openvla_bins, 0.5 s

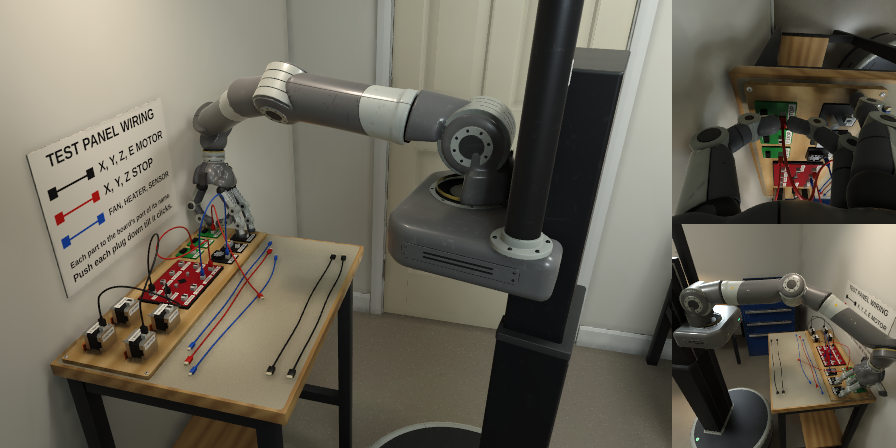R -332 2 1456, -4 97 25, 96 10 -25, 7, tips 0 -17 158, 30 94 176, 0 13 161, -30 94 176. Base. Camera 694, -1 -89 -45

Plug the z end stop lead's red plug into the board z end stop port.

131 86 122 128 128 128 15 128 129 128 128 150 115 128 128 127 128 149 116 128 128 128
